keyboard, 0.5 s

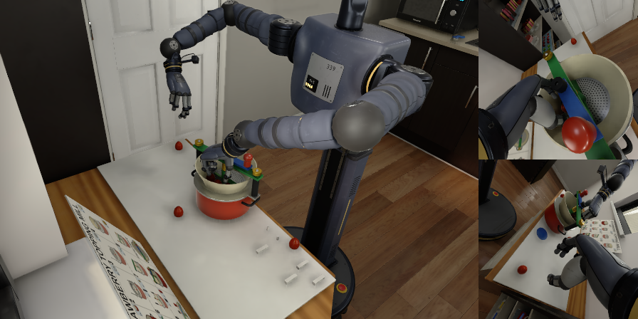R -181 644 1157, -20 97 -15, 60 0 -80, 48, tips 15 15 124, 24 78 125, 6 79 125, -10 40 66, -21 40 60. L -22 680 843, -1 100 -2, 77 -1 -63, 43, tips 15 -18 125, 24 -76 125, 6 -76 126, -10 -41 61, -22 -41 55. Camera 827, 4 59 81, 100 -6 0

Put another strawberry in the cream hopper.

R> a2 f101 w10 k7 j9 L> d8 r84 s5 k2 e5 j2 z5 thumb 0 -1 0 index -1 0 0 ring 0 0 3 little 0 0 2
